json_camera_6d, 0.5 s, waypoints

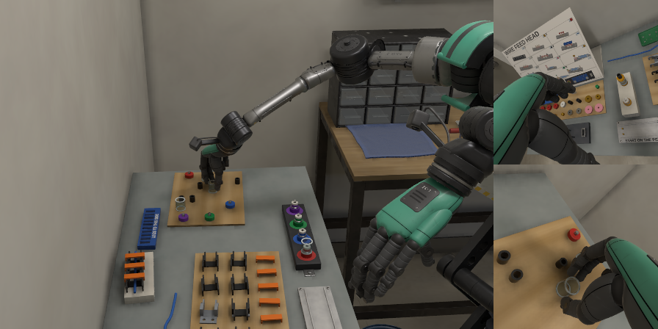R -89 47 1617, 0 89 46, -49 -40 77, 29, tips 15 25 125, 23 68 125, 6 69 125, -10 40 66, -22 39 60. L 196 142 815, 0 88 47, 90 -21 39, 96, tips 15 12 123, 21 -106 124, 4 -106 125, -13 -107 122, -28 -104 102. Base. Camera 827, 0 -89 -47
{"right": {"position": [-0.089, 0.047, 1.617], "rotation": [-0.870, 0.229, -0.437, -0.494, -0.401, 0.771], "gripper": 0.029, "thumb": [0.015, 0.025, 0.125], "index": [0.023, 0.068, 0.125], "middle": [0.006, 0.069, 0.125], "ring": [-0.010, 0.040, 0.066], "little": [-0.022, 0.039, 0.060]}, "left": {"position": [0.196, 0.142, 0.815], "rotation": [-0.442, -0.418, 0.794, 0.897, -0.210, 0.389], "gripper": 0.096, "thumb": [0.015, 0.012, 0.123], "index": [0.021, -0.106, 0.124], "middle": [0.004, -0.106, 0.125], "ring": [-0.013, -0.107, 0.122], "little": [-0.028, -0.104, 0.102]}, "base": [0.000, 0.000, 0.000]}

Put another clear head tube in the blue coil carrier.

{"right": {"position": [-0.089, 0.049, 1.618], "rotation": [-0.869, 0.229, -0.438, -0.494, -0.401, 0.771], "gripper": 0.017, "thumb": [0.015, 0.032, 0.125], "index": [0.023, 0.063, 0.125], "middle": [0.006, 0.064, 0.125], "ring": [-0.010, 0.040, 0.067], "little": [-0.021, 0.039, 0.060]}, "left": {"position": [0.196, 0.143, 0.815], "rotation": [-0.443, -0.416, 0.794, 0.896, -0.210, 0.390], "gripper": 0.096, "thumb": [0.015, 0.012, 0.123], "index": [0.021, -0.106, 0.124], "middle": [0.004, -0.106, 0.125], "ring": [-0.013, -0.107, 0.122], "little": [-0.028, -0.104, 0.102]}, "base": [0.000, 0.000, 0.000]}
